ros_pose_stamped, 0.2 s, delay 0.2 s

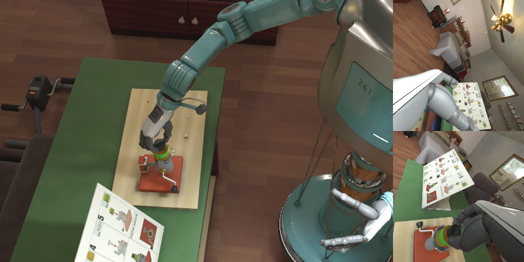R 536 -362 1004, 0 0 -100, 100 -4 0, 24, tips 15 26 124, 24 65 125, 7 66 126. L 379 114 1091, 63 -76 17, -76 -54 37, 96, tips 15 12 123, 21 -106 124, 4 -106 125. Camera 854 301 2159, -31 -45 -84, -78 63 -6
right_pose: {position: {x: 0.5361, y: -0.3616, z: 1.0038}, orientation: {x: -0.721, y: -0.693, z: 0.001, w: 0.001}}
right_gripper: {position: 0.0244}
right_thumb: {thumb_x: 0.0149, thumb_y: 0.0262, thumb_z: 0.1243}
right_index: {index_x: 0.0242, index_y: 0.0654, index_z: 0.1254}
right_middle: {middle_x: 0.0067, middle_y: 0.0656, middle_z: 0.1257}
left_pose: {position: {x: 0.3793, y: 0.1144, z: 1.0910}, orientation: {x: 0.625, y: -0.159, z: 0.617, w: 0.451}}
left_gripper: {position: 0.0960}
left_thumb: {thumb_x: 0.0151, thumb_y: 0.0119, thumb_z: 0.1231}
left_index: {index_x: 0.0212, index_y: -0.1056, index_z: 0.1243}
left_middle: {middle_x: 0.0041, middle_y: -0.1061, middle_z: 0.1253}

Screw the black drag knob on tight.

right_pose: {position: {x: 0.5360, y: -0.3624, z: 1.0047}, orientation: {x: -0.752, y: -0.659, z: -0.001, w: -0.001}}
right_gripper: {position: 0.0094}
right_thumb: {thumb_x: 0.0166, thumb_y: 0.0483, thumb_z: 0.1173}
right_index: {index_x: 0.0222, index_y: 0.0544, index_z: 0.1214}
right_middle: {middle_x: 0.0061, middle_y: 0.0545, middle_z: 0.1215}
left_pose: {position: {x: 0.3791, y: 0.1142, z: 1.0910}, orientation: {x: 0.625, y: -0.159, z: 0.617, w: 0.450}}
